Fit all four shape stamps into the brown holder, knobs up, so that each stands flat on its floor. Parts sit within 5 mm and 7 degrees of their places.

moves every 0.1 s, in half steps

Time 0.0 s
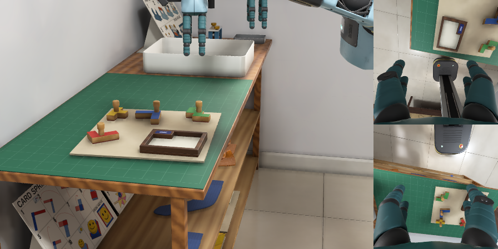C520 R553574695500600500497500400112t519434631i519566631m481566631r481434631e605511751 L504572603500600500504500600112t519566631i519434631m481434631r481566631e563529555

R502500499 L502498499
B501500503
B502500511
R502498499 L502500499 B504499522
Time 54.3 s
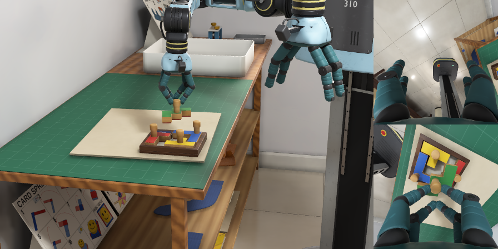C520 R489617633495600502402496483015t519485630i519516631m481506631r481496631e508557706 L554572509500600500428500569112t519566631i519434631m481434631r481566631e630529521

R492504462501540502500
R498512467502526503500
R501524477
R502544489501506502500
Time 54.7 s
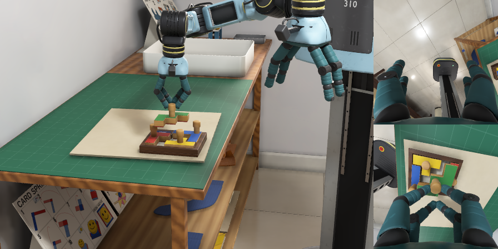C520 R488618627495600504400495501015t519485630i519516631m481506631r481496631e507575699 L554572509500600500428500569112t519566631i519434631m481434631r481566631e629529521

R502556496
R503554500
R501540502
R502524503
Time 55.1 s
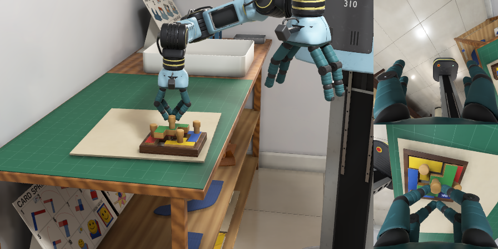C520 R488627627495600505400495502015t519485630i519516631m481506631r481496631e508578699 L554572509500600500428500569112t519566631i519434631m481434631r481566631e630529521

hold
hold
hold
R503498500
hold
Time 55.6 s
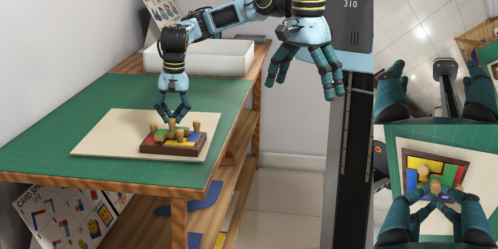C520 R488628627495600504400495502015t519485630i519516631m481506631r481496631e508578699 L555572509500600500428500569112t519566631i519434631m481434631r481566631e629529521

R502502499502502499500
R502504499
R503508500
R503510500
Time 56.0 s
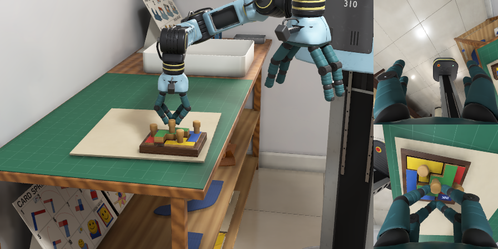C520 R488629627496600505400496503015t519485630i519516631m481506631r481496631e508579698 L554572509500600500428500569112t519566631i519434631m481434631r481566631e629529521

R503512500
R503512500
R501512502
R501512502
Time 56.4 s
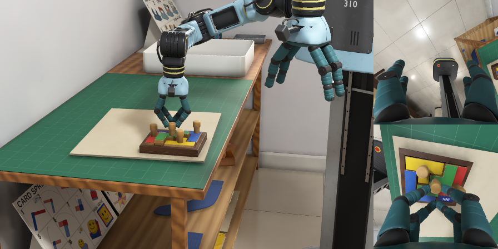C520 R488632627496600505400496503015t519485630i519516631m481506631r481496631e508580698 L554572509500600500428500569112t519566631i519434631m481434631r481566631e629529521

R501512502
R503512500
R503512500
hold
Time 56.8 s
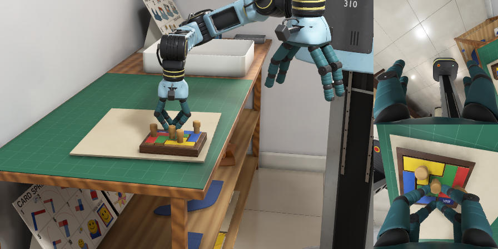C520 R488634627496600505400496503015t519485630i519516631m481506631r481496631e509580698 L554572509500600500428500569112t519566631i519434631m481434631r481566631e629529521

R503504500
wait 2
Rt500509497i500483493m500485493r500516492
Rt500502499i500496498m500496498r500504498
Rt500498500i500502500m500501500r500498500
Rt500496500i500503500m500503500r500496500
Rt500494500i500505500m500508500r500492500
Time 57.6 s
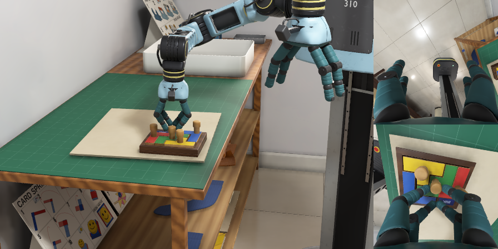C520 R488634627496600505400496503020t518483630i519519631m481509631r481494631e509581698 L555572509500600500428500569112t519566631i519434631m481434631r481566631e629529521

Rt500494501i500506500m500511500r500487500
Rt500498501i500503500r500488500
Rt500501501i500499500m500506500
R503496500t500494500i500505500m500511500r500488500
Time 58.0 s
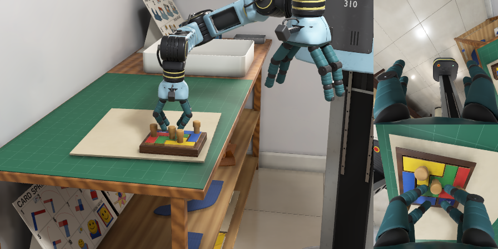C520 R488634627496600505400496503028t518478631i519523631m481519631r481482631e509581698 L555572509500600500428500569112t519566631i519434631m481434631r481566631e629529521

R501486502t500491500i500508500m500512500r500488500
R501470502
R502446503
R506428505
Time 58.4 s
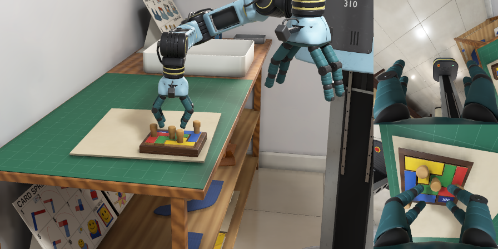C520 R488630627496600505400495503044t518470631i519530631m481530631r481470631e508579699 L554572509500600500428500569112t519566631i519434631m481434631r481566631e629529521

R517414510
R528410514e488452511
R529408516e488444514
R523414515e488442511
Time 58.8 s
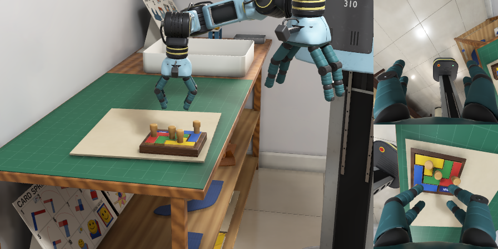C520 R491617628495600505400495503045t518470631i519531631m481530631r481470631e507572701 L555572509500600500428500569112t519566631i519434631m481434631r481566631e629529521

R515430511e491458504
R508450507e493474500
R504470502
hold
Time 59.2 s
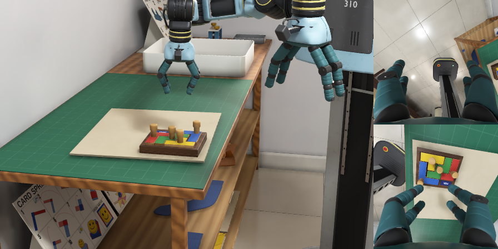C520 R492607629495600505400495503045t518470631i519531631m481530631r481470631e505566701 L555572509500600500428500569112t519566631i519434631m481434631r481566631e629529521

hold
hold
hold
hold
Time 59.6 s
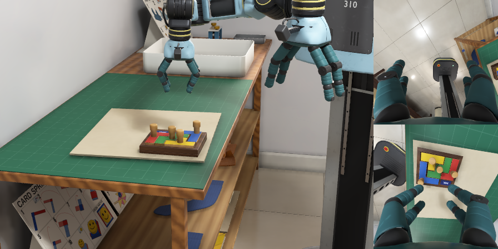C520 R492607629496600505400496503045t518470631i519531631m481530631r481470631e505566701 L554572509500600500428500569112t519566631i519434631m481434631r481566631e629529521

hold
hold
hold
hold
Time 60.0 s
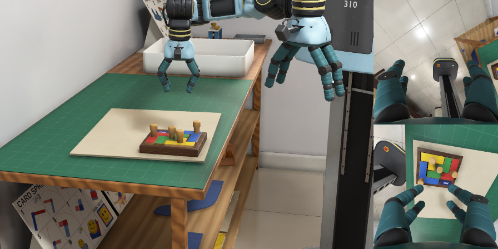C520 R492607629496600505400496503045t518470631i519531631m481530631r481470631e505566701 L554572509500600500428500569112t519566631i519434631m481434631r481566631e629529521

done
